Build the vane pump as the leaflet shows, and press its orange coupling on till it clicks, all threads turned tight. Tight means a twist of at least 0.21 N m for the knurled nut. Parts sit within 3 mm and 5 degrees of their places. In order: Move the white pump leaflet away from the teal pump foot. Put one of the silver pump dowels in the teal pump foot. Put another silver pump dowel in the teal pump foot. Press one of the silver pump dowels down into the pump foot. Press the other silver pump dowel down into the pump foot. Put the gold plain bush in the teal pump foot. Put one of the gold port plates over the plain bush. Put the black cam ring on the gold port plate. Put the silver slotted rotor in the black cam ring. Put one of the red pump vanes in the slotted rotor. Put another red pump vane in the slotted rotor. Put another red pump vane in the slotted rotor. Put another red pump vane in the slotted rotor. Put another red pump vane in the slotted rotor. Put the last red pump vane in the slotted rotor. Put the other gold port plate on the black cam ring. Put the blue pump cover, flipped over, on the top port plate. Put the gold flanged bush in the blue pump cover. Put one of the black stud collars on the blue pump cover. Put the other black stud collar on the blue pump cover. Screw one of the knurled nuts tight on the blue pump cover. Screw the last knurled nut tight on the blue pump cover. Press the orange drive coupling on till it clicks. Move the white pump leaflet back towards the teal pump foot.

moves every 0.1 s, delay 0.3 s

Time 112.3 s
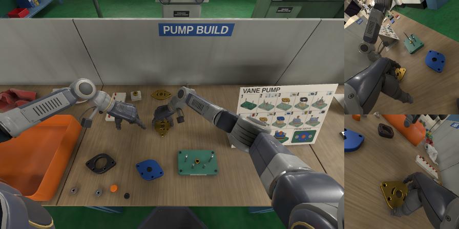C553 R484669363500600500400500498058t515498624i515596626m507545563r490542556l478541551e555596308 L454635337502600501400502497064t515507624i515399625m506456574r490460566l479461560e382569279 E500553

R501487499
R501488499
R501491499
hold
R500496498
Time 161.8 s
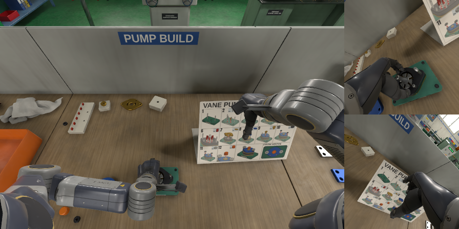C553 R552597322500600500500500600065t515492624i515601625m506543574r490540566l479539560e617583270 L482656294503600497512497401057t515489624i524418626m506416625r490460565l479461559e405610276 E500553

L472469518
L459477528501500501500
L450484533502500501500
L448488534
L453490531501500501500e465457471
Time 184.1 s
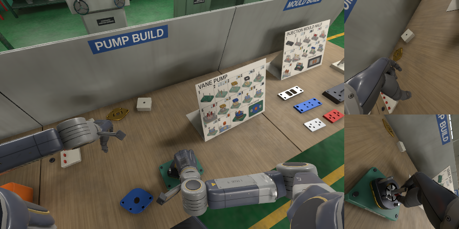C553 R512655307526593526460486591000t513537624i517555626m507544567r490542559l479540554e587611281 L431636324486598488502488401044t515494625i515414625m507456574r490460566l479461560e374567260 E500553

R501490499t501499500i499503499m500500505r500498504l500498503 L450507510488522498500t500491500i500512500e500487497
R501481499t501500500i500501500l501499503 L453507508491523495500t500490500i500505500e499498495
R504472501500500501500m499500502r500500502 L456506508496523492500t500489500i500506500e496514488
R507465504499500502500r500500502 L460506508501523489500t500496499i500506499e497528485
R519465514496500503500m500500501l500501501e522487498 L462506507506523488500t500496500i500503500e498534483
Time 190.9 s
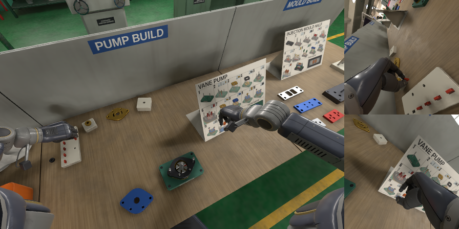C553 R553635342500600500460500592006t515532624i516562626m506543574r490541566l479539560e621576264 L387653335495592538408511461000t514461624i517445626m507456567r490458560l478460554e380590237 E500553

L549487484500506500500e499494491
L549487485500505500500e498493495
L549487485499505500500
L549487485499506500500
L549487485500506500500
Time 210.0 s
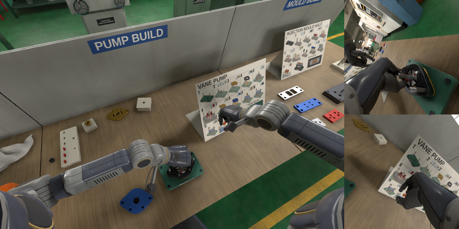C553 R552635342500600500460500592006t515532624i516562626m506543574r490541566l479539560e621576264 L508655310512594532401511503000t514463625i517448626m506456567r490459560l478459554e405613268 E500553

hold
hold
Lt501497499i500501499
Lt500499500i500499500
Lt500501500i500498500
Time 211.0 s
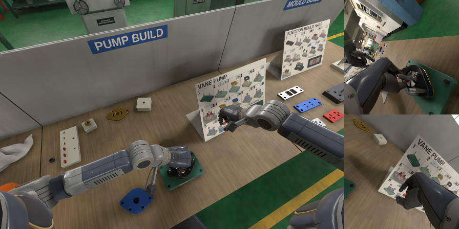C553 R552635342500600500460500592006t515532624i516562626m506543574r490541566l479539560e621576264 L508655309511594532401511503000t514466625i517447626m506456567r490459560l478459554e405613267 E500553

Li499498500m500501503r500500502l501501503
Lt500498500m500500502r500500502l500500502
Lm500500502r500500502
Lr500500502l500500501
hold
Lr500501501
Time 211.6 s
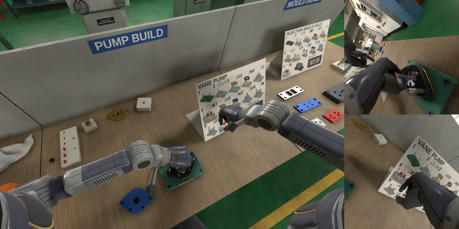C553 R552635342500600500460500592006t515532624i516562626m506543574r490541566l479539560e621576264 L508655309512594532401511503006t515468625i515438626m506457573r490459564l479461559e405613267 E500553

L499499499
Lr500501501
L499493499
L500483499
L499470499
L496459500499500500500
L481464502498498500500e489491502
L457481506497495500500
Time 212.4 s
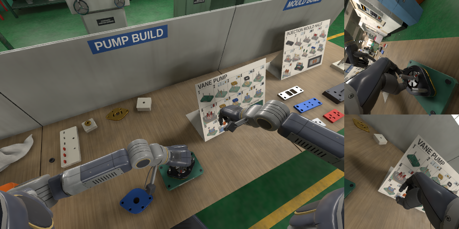C553 R552635342500600500460500592006t515532624i516562626m506543574r490541566l479539560e621576264 L508652309512594532401511503005t515468624i515438626m506457574r490460566l479461559e405613268 E500553

L439495509497494499500
L433502509496493499500
L433505509495493499500
L434506510495493500500
L434506510495493500500
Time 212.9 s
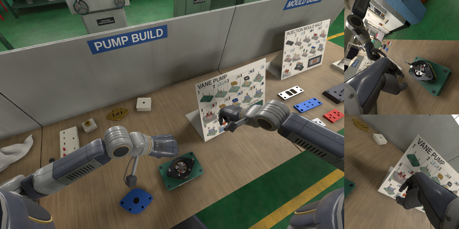C553 R552635341500600500460500592006t515532624i516562626m506543574r490541566l479539560e620576264 L491638311511595529401512497005t515468624i515438626m506457574r490460566l479461559e393605262 E500553

L434506510495493499500
L434506509496493499500
L434506509496493500500
L434505510495493500500
L434505510495493500500
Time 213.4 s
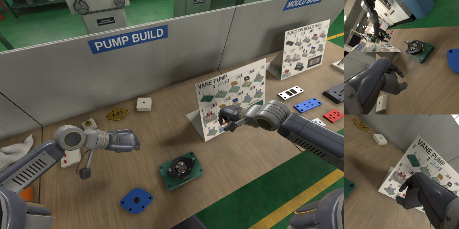C553 R552635342500600500460500592006t515532624i516562626m506543574r490541566l479539560e621576264 L454641316509597522402513482005t515468624i515438626m506457574r490460566l479461559e380591240 E500553

L435506510496493500500e497494501
L435506509496493500500e495492507
L434505509495493499500e494492513
L434505510495493499500e494492519
L435505510496493500500e495491523
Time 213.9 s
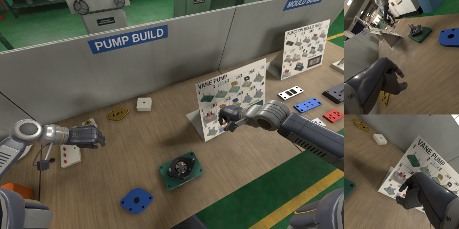C553 R552635342500600500460500592006t515532624i516562626m506543574r490541566l479539560e621576264 L421644321508599515406512470005t515468624i515438626m506457574r490460566l479461559e380588233 E500553

L437506509496493500500e496491528
L443507508496494500500e498492531
L453510506497495501500e500495532
L468513504498496501500e502499527
L484517501
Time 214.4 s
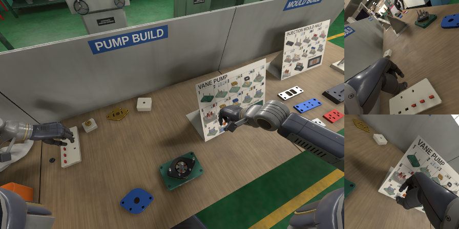C553 R552635342500600500460500592006t515532624i516562626m506543574r490541566l479539560e621576264 L381648326509599507411511455005t515468624i515438626m506457574r490460566l479461559e377584244 E500553

L495514499499499501500
L499506499
L500501499
hold
hold
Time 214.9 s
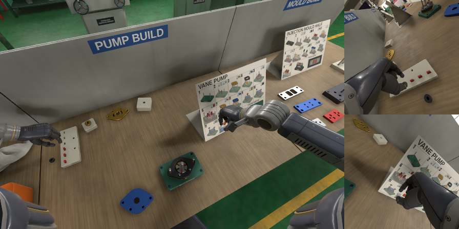C553 R552635341500600500460500592006t515532624i516562626m506543574r490541566l479539560e621576264 L366655328509600504414510450005t515468624i515438626m506457574r490460566l479461559e378584256 E500553

hold
hold
L502499499
hold
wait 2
L504506498
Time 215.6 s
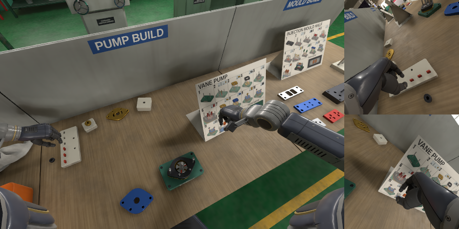C553 R552635342500600500460500592006t515532624i516562626m506543574r490541566l479539560e621576264 L366655328508600504414509450005t515468624i515438626m506457574r490460566l479461559e378584256 E500553

L507514497
L507516496501501500500
L505515497
L504514498
L502511499
L501506499
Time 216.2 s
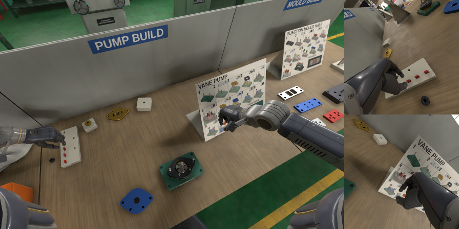C553 R552635342500600500460500592006t515532624i516562626m506543574r490541566l479539560e621576264 L368660327508600505414510450005t515468624i515438626m506457574r490460566l479461559e379587256 E500553

hold
hold
hold
Lt501496500i501507500
hold
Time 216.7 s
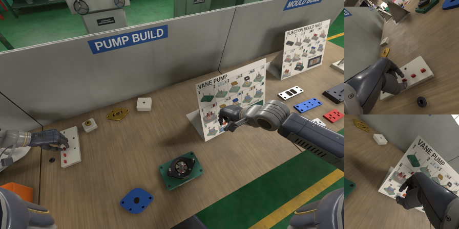C553 R552635342500600500460500592006t515532624i516562626m506543574r490541566l479539560e621576264 L369665327508600505414510450005t515467624i515438626m506457574r490460566l479461559e381589257 E500553

Lt500495500i501508499
Lt500495500i501506499
Lt500495500
Lt501497499i501504499r500500499
Lt501493497i501509497m500500497r500500497l500500498
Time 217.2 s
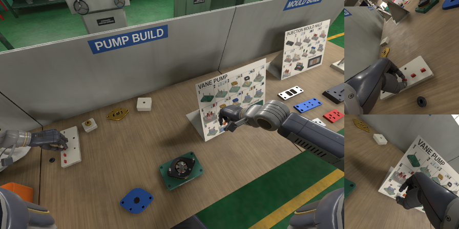C553 R552635342500600500460500592006t515532624i516562626m506543574r490541566l479539560e621576264 L369665327508600505414509450000t515464624i516445626m506457574r490460566l479461559e381589257 E500553

Li501510496l501500497
Lt501491497i502510496m500500497r500500497
L501498499i502509497m500500497r500500497l501499497
L501495500m500500497r500500497
L500491500500499500500i501509497m500500497r500500497l500500498
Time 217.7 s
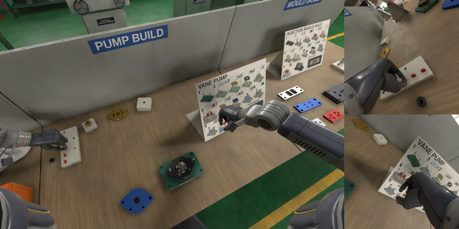C553 R552635342500600500460500592006t515532624i516562626m506543574r490541566l479539560e621576264 L369665327508600505414510450000t515463624i516447626m506457572r490460564l479461558e381589257 E500553

L500488499m500500497r500500497l500500498e495493497
L501487498500500500500
L501488498m500500497r500499498l500499498
L501493499
hold
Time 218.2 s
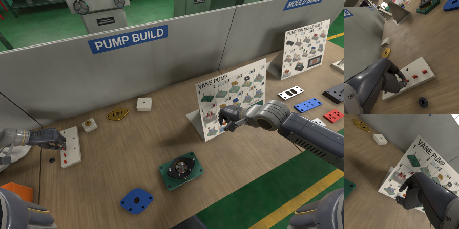C553 R552635341500600500460500592006t515532624i516562626m506543574r490541566l479539560e621576264 L369663327508600505414510450000t515463624i517447626m506456568r491460560l479460554e380588255 E500553

L500499499m500499498r499499499l500499499
hold
L502499499
L511498498500499500500r500499499
L521496496500498500500
L532494494500497500500
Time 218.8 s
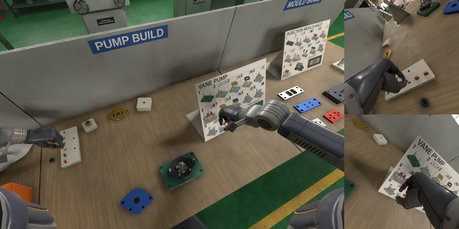C553 R552635342500600500460500592006t515532624i516562626m506543574r490541566l479539560e621576264 L369659327508600504414510450000t515463624i517447626m506456563r490459557l478459551e379586254 E500553

L540493493499496500500e501503470
L547492492500495499500e501502470
L552492491500494499500e503503471
L554492491500494500500e505503475
L554491491500495500500e504502480
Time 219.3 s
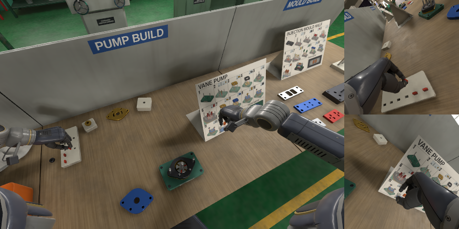C553 R552635342500600500460500592006t515532624i516562626m506543574r490541566l479539560e621576264 L382657325508600504416509446000t515463624i517447626m506455563r490458556l478458551e379588243 E500553

L553491491499495499500e503501485
L553491491499494499500e502499490
L553492491500494500500e500497494
L553492491500495500500
L553491491500495499500
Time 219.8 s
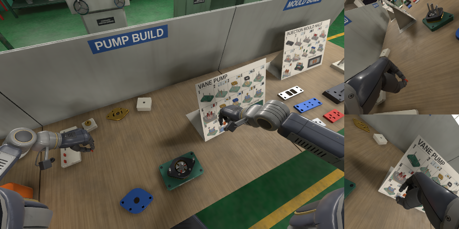C553 R552635342500600500460500592006t515532624i516562626m506543574r490541566l479539560e621576264 L411653321508600504423508437000t515463624i517447626m506455563r490458556l478458551e381589230 E500553

L553492491499494499500
L553492491499494499500
L552492491500494499500
L552492491500494500500
L552492491499494501500
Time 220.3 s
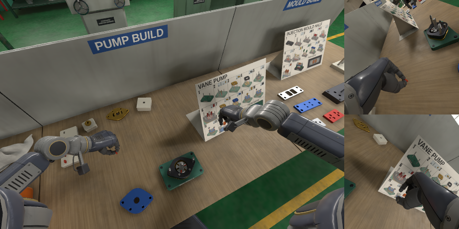C553 R552635342500600500460500592006t515532624i516562626m506543574r490541566l479539560e621576264 L440649317507600504430508429000t515463624i517447626m506455563r490458556l478458551e381590230 E500553

L551492492499494500500e536542516
L551492492500494500500e542541516
L552492491500494500500e546538518
L551492491500494500500e552535517
L550496492500494500500t502491497r500499500e557531511
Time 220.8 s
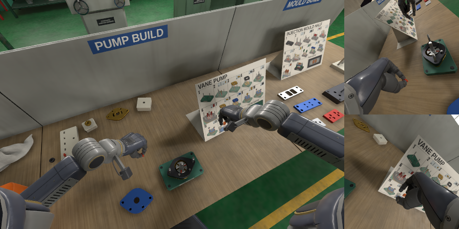C553 R552635342500600500460500592006t515532624i516562626m506543574r490541566l479539560e621576264 L470644313507600504438507422000t515463624i517447626m506455563r490458556l478458551e394608238 E500553

L547502492500495500500e554523504
L535513494500497500500e531511502
L520523496500498500500e508502502
L508523498e496498502
L501517499e492497503
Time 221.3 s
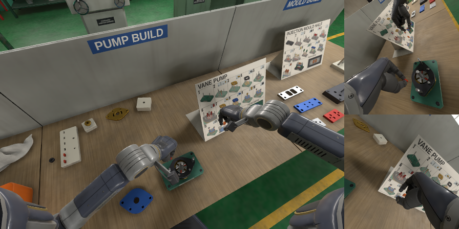C553 R552635342500600500460500592006t515532624i516562626m506543574r490541566l479539560e621576264 L498642309507600504447507415000t515463624i517447626m506455563r490457556l478458551e422626245 E500553

L499508499
L499502499500500500500
hold
hold
hold
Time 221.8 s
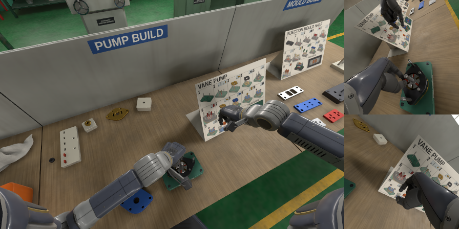C553 R552635342500600500460500592006t515532624i516562626m506543574r490541566l479539560e621576264 L504652308507600504449507414000t515463624i517447626m506455563r490457556l478458551e422626246 E500553

hold
L498500499
hold
hold
hold
L498503498500498500500
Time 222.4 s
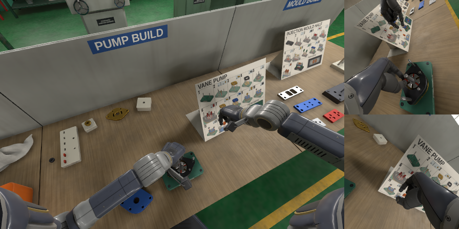C553 R552635342500600500460500592006t515532624i516562626m506543574r490541566l479539560e621576264 L503652308507600503449506414000t515463624i517447626m506455563r490457556l478458551e422626246 E500553

L497506498501497500500e492497505
L497505499e492496507
L498504500e495497506
L499504500e497498503
L499504499e498499502
hold
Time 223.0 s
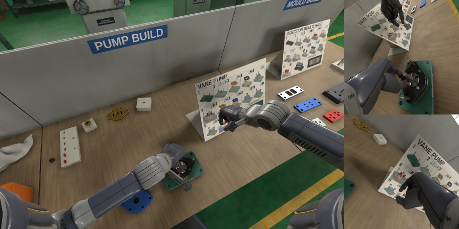C553 R552635342500600500460500592006t515532624i516562626m506543574r490541566l479539560e621576264 L503654308506600504451507413000t515463624i517447626m506455563r490457556l478458551e419625248 E500553

hold
hold
L501500498
L502500497
hold
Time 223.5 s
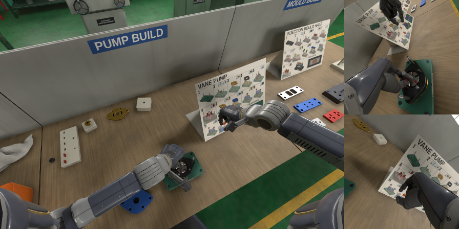C553 R552635342500600500460500592006t515532624i516562626m506543574r490541566l479539560e621576264 L503655308506600504451507413000t515463624i517447626m506455563r490457556l478458551e418624249 E500553

hold
hold
Lt501496499i501505499
Lt500499500i500501500
Lt500502500i500499500
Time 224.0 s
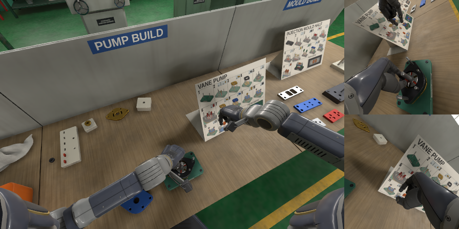C553 R552635342500600500460500592006t515532624i516562626m506543574r490541566l479539560e621576264 L503655308506600504451507413000t515463624i517447626m506455563r490457556l478458551e418624249 E500553

Lt500503500i500498500
Lt500503500i499496500
Lt500504499i499490499m500501503r500501502l500501501
Lt500504499i498488498m500501506r500502504l500501504
Lt500501500i499493499r500501503l500501503
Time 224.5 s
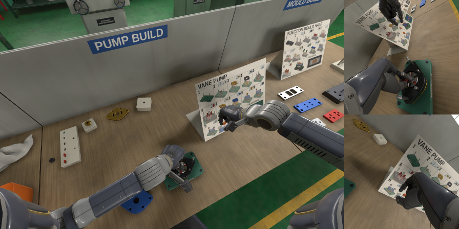C553 R552635342500600500460500592006t515532624i516562626m506543574r490541566l479539560e621576264 L503655308506600504451507413000t515466625i517448626m506455563r490457556l478458551e418624249 E500553

Lt500499500r500501506l501501505
Li500501501m500500502l500500503
Lt500499500m500500502r500501505l500500503
Li500501500m500500502r500500502
Lm500500502r500500502
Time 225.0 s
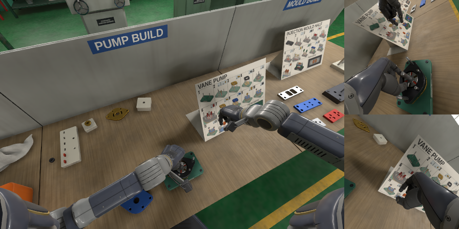C553 R552635342500600500460500592006t515532624i516562626m506543574r490541566l479539560e621576264 L503655308506600504451507413007t515469624i515437625m507457568r490459561l478460555e418624249 E500553

Lm500500502l501500501
Lm500500502
Lm500500502l500501501
Lm500500502l500501501
hold
L499493499
L499483499
L499471499
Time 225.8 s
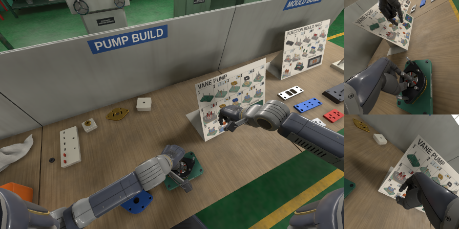C553 R552635342500600500460500592006t515532624i516562626m506543574r490541566l479539560e621576264 L503655308506600504451507413005t515468624i515439626m507457573r490460566l479461559e418624249 E500553

L498460499
L486458500500501500500e522507490
L467463502500503500500
L451476505501505500500
L443493506501507501500e440475492
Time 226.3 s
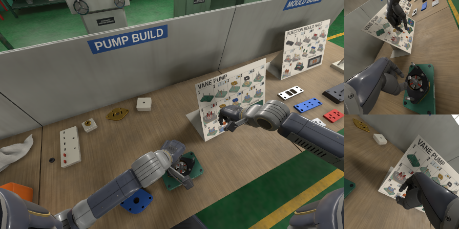C553 R552635342500600500460500592006t515532624i516562626m506543574r490541566l479539560e621576264 L503643308507600505451507413005t515468624i515439626m507457574r490460566l479461560e425627247 E500553

L439505505500507500500e436465478
L437509504500507500500e441458467
L437509504500507500500e451454465
L437509505500507500500e462454467
L437509505500508500500e466451475
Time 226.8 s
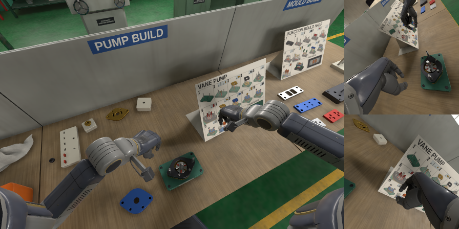C553 R552635342500600500460500592006t515532624i516562626m506543574r490541566l479539560e621576264 L481633310506600505444508418005t515468624i515439626m507457574r490460566l479461560e404617241 E500553

L436509505500508499500e465441485
L435509507501507499500e475450490
L435508507501507500500
L437508506501507500500
L438509505501508500500
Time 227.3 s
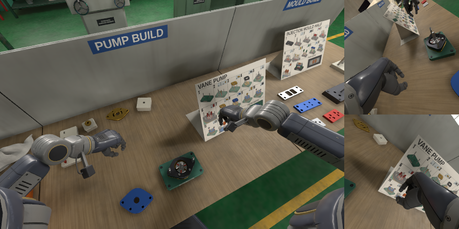C553 R552635342500600500460500592006t515532624i516562626m506543574r490541566l479539560e621576265 L442639313507600504431508428005t515468624i515439626m507457574r490460566l479461560e382589226 E500553

L437509505501508500500e498502510
L437509506500508500500e495499518
L437509506500508501500e496503523
L439509506501507501500e496503527
L444509505501506501500e495499530
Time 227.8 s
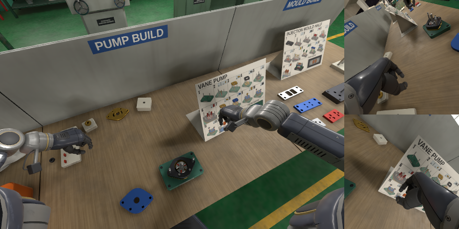C553 R552635342500600500460500592006t515532624i516562626m506543574r490541566l479539560e621576265 L406644316509600505423510437005t515468624i515439626m507457574r490460566l479461560e380584224 E500553

L454511503500505501500e496498531
L467514502500504501500e498500527
L482517501e501503518
L493515500e502504510
L499508498
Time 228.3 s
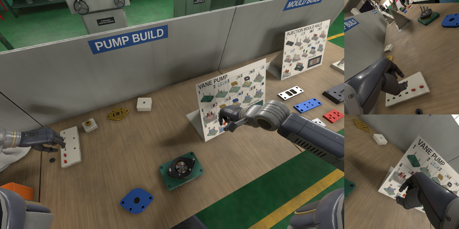C553 R552635342500600500460500592006t515532624i516562626m506543574r490541566l479539560e621576264 L375649319509599505415511448005t515468624i515439626m507457574r490460566l479461560e378585239 E500553

hold
hold
hold
hold
hold
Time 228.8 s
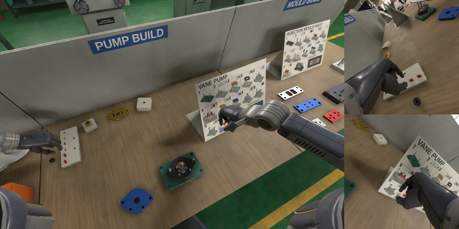C553 R552635342500600500460500592006t515532624i516562626m506543574r490541566l479539560e621576264 L370655319509599505414510450005t515468624i515439626m507457574r490460566l479461560e378586244 E500553

L501499500
L502499500
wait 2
L504507498
L507514498
L507516498500501500500
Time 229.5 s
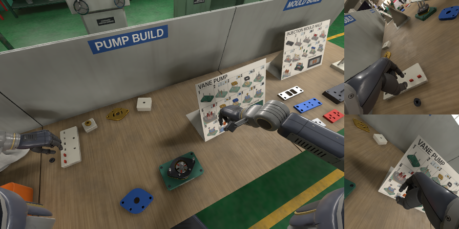C553 R552635342500600500460500592006t515532624i516562626m506543574r490541566l479539560e621576264 L370655320508600505414510449005t515468624i515439626m507457574r490460566l479461560e378586244 E500553

L505515499
L503514499
L501511499
L501506499
hold
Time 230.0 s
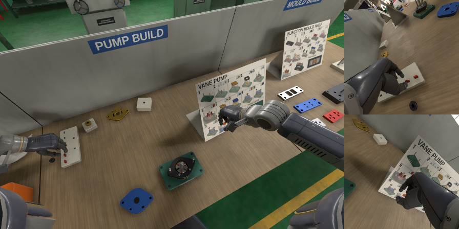C553 R552635342500600500460500592006t515532624i516562626m506543574r490541566l479539560e621576264 L373662319509600505414510450005t515468624i515439626m507457574r490460566l479461560e380590245 E500553

hold
Lt500500501
Lt500496501i501506500
Lt500496500
Lt500494500i501506500
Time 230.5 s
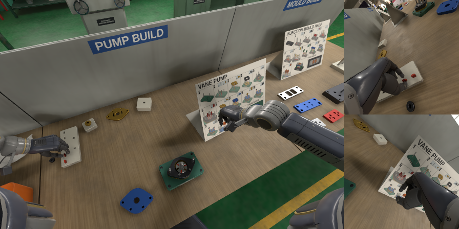C553 R552635342500600500460500592006t515532624i516562626m506543574r490541566l479539560e621576264 L373665319508600505414510450005t515468624i515439626m507457574r490460566l479461560e381591246 E500553

Lt500494500i501506500
L501501499t500495500
Lt500498499i500503499
Lt501494497i501507497m500500499r500500498l500500499
Lt501490496i501510496m500500497r500500497l501500497
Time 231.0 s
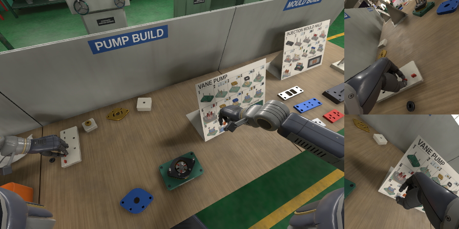C553 R552635342500600500460500592006t515532624i516562626m506543574r490541566l479539560e621576264 L373665319508600505414510450000t515463625i517445626m507457574r490460566l479461560e380591246 E500553

Li501507497
Lm500500497r500500497l501499497
Li501505498m500500497r500500497
Li501505498m500500497r500500497l500500498
L500500499i501505498m500500497r500500497l500500498
L500497499
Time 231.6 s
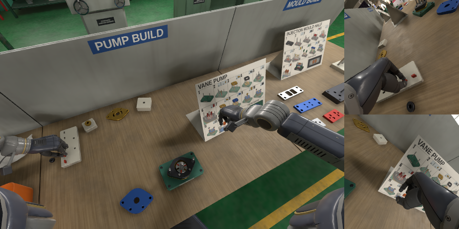C553 R552635342500600500460500592006t515532624i516562626m506543574r490541566l479539560e621576264 L373665319508600505414510450000t515464625i517449625m507457571r490460563l479461557e380591246 E500553

L500494499m500500497r500499497l500499498
L501490499
L501488498e495492497
L501487498i501505498m500499498r499499498l500499498e495491497
L500489499e498495497
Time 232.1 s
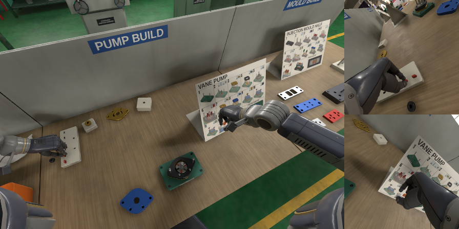C553 R552635342500600500460500592006t515532624i516562626m506543574r490541566l479539560e621576264 L373664319509600505414510450000t515464625i517449625m507457566r491460559l479460553e380591245 E500553

hold
Lm500499499r500498499
hold
hold
L509495500500498500500
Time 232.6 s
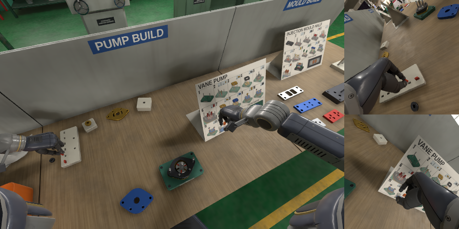C553 R552635342500600500460500592006t515532624i516562626m506543574r490541566l479539560e621576264 L373659319508600505414510450000t515464625i517449625m507455563r490458556l478458551e379588244 E500553

L519490501500496500500
L528485501500494500500
L535481501500492500500e501499476
L542478502500491500500e501496476
L546477502500490500500e502496478
L547475502501490500500e501494482
